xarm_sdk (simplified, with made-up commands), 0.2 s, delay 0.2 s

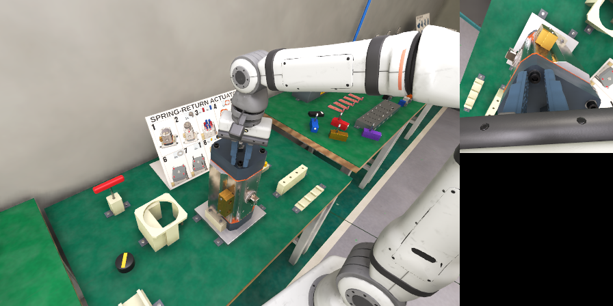R 409 95 1043, 0 0 -100, 70 72 0, 19. Base. Camera 59 390 1451, 61 -46 -65, -54 -84 8
arm.set_servo_cartesian([409.4, 94.9, 1043.1, 180.0, -0.1, 135.7])
arm.set_gripper_position(148)
base.move(0.0, 0.0, 0.0)

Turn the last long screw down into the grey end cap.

arm.set_servo_cartesian([409.0, 94.5, 1043.4, 179.9, -0.1, 137.2])
arm.set_gripper_position(63)
